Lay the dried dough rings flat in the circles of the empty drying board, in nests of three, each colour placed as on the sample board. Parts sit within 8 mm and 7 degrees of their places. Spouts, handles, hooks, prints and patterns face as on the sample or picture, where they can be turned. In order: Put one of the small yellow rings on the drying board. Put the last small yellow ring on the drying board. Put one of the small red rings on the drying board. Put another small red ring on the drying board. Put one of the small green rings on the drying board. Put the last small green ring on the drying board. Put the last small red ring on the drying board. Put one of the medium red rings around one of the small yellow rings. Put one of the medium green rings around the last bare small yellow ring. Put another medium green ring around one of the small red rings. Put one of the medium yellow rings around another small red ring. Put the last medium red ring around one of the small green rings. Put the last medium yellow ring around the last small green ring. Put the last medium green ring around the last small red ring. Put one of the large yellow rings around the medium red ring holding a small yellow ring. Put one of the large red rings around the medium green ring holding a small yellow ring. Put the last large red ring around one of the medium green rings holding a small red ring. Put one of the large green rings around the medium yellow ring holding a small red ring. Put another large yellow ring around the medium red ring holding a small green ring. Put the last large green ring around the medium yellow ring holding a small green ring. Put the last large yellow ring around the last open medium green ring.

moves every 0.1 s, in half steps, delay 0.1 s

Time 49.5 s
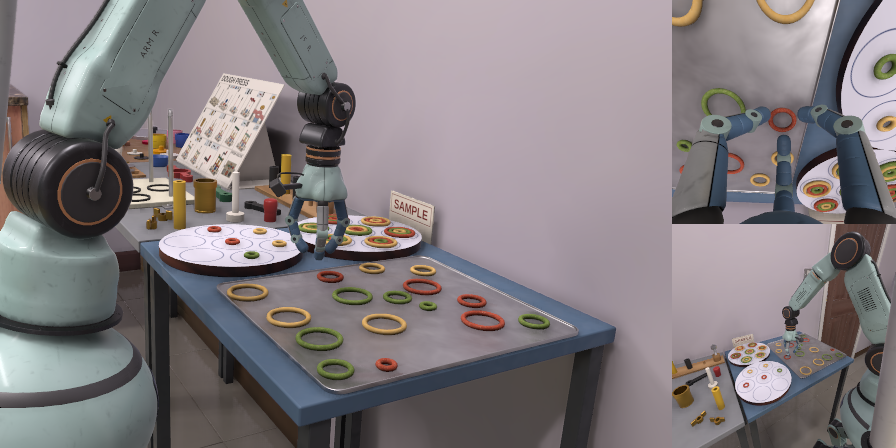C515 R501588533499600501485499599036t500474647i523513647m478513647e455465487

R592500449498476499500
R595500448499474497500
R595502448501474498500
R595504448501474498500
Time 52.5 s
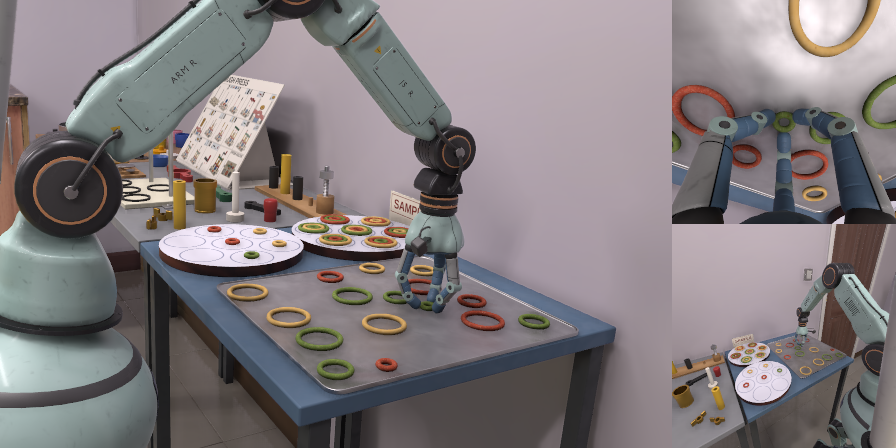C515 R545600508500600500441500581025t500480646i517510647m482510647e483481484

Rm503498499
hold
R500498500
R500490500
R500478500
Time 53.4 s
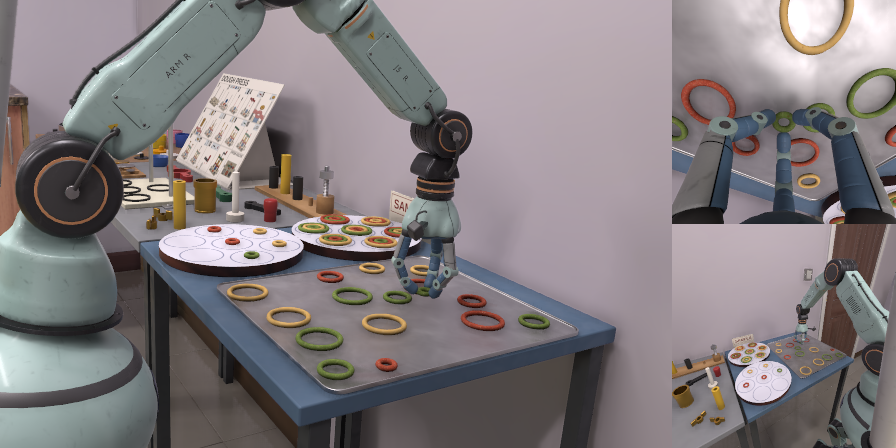C515 R542592510500600500441500581024t500480646i517510646m482510646e478477483

R405484552
R402494553
R402498555
R402500553
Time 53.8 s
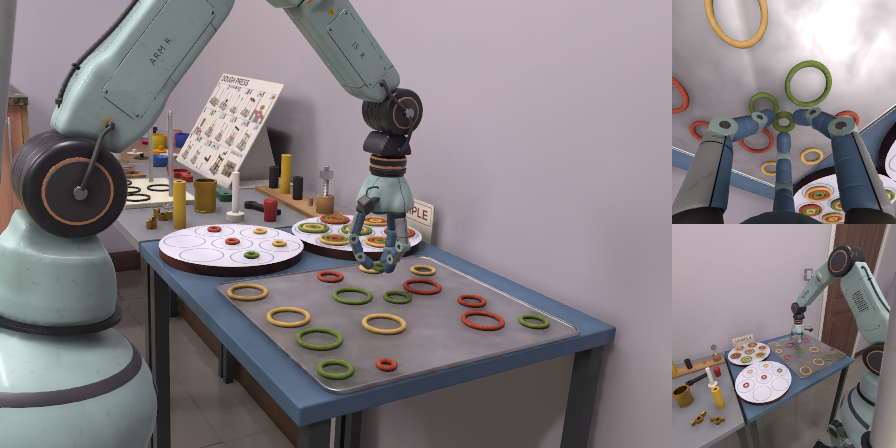C515 R525588519501600500441501581024t500480646i517510646m482510646e466469485

R402502553
R404502554
R405500552
R402500553
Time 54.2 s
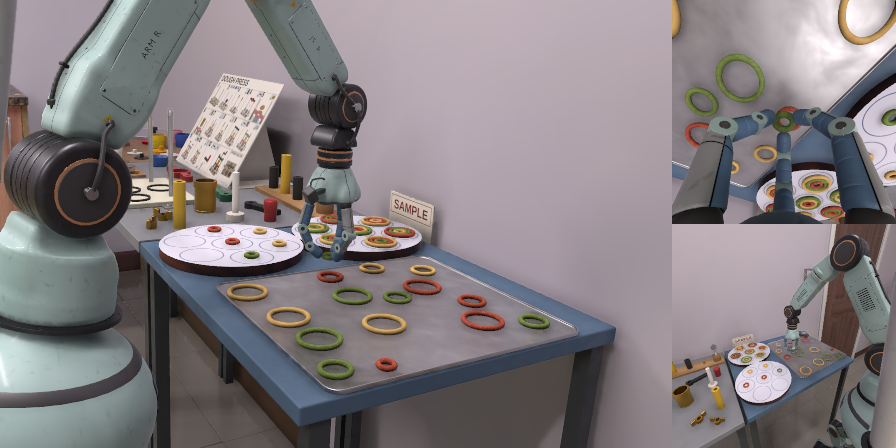C515 R501588533501600499441501581024t500480646i517510646m482510646e456465487

R400500554
R402500553
R402500555i497497499
R403500556
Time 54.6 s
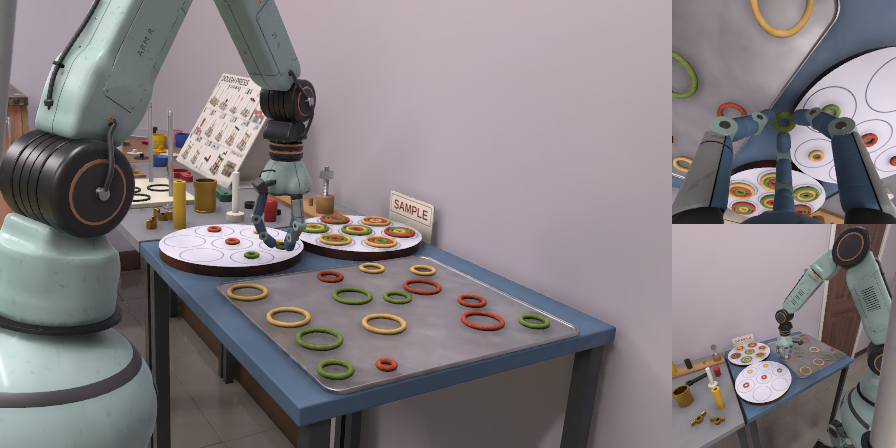C515 R480588544501600500441501581024t500480646i517510646m482510646e449463490

R404500554
R402500553
R402500555
R402500555
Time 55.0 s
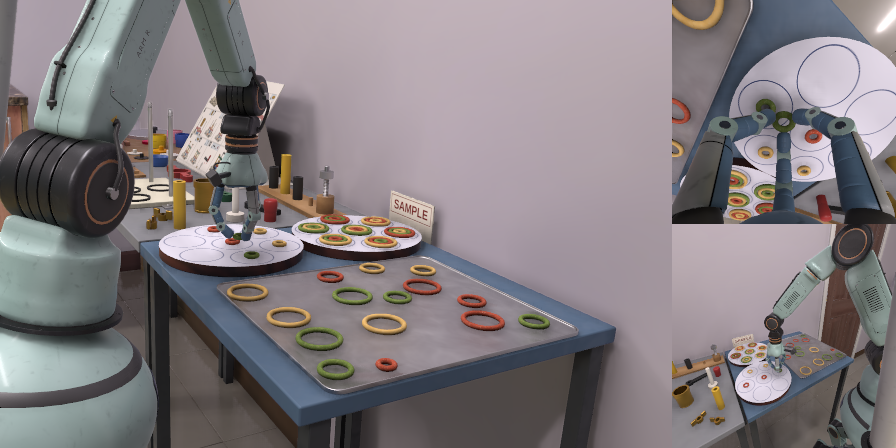C515 R459588556501600500441501581024t500480646i517510647m482510646e443464495

R407504553
R413508549
R430512539
R459516524
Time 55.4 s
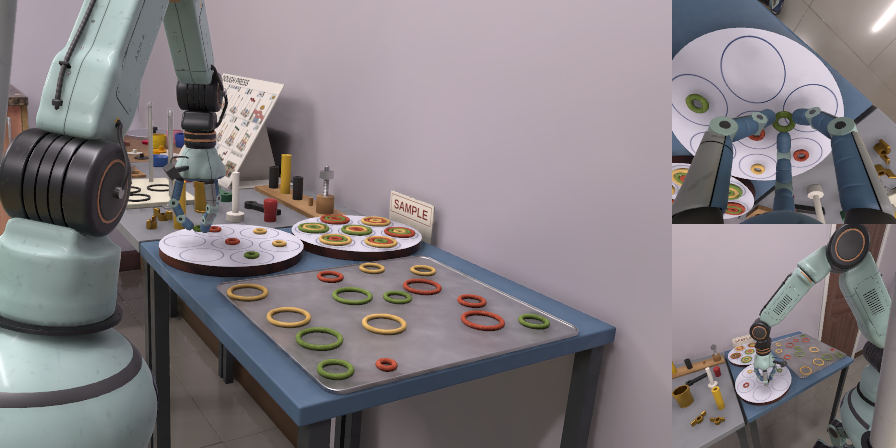C515 R438588567501600500441501581024t500480646i517510647m482510646e436467503

R480514511
hold
hold
R500500500
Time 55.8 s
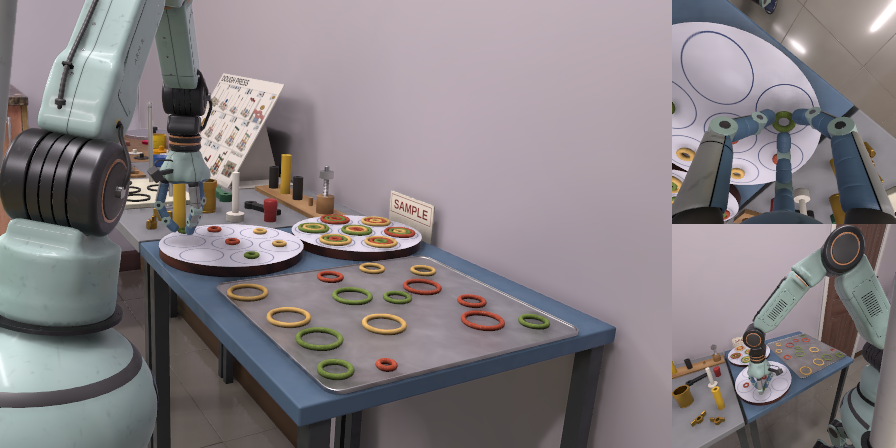C515 R432591571500600500441500581024t500480646i517510647m482510646e434469507

hold
R500506500
R500518500
R497524501
